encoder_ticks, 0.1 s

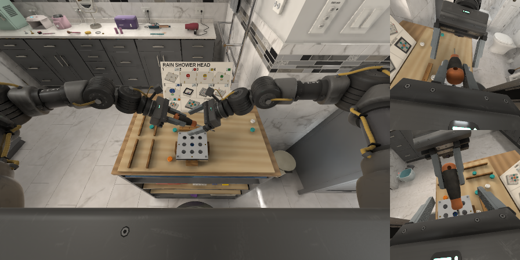R joints 90 33 -105 115 -21 3 80, 468 16 220, 1 84 -55, 100 -1 0, 103. L joints 85 45 -96 117 -26 11 74, 468 51 235, 0 -86 -51, -100 0 0, 33. Torso joints 819. Base. Head 0 54. Camera 123 0 645, 58 0 -81, 0 -100 0
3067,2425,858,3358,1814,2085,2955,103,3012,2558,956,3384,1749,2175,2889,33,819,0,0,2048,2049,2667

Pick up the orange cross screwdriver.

3067,2425,858,3359,1813,2084,2955,110,3011,2558,956,3384,1750,2175,2889,0,819,0,0,2048,2049,2667
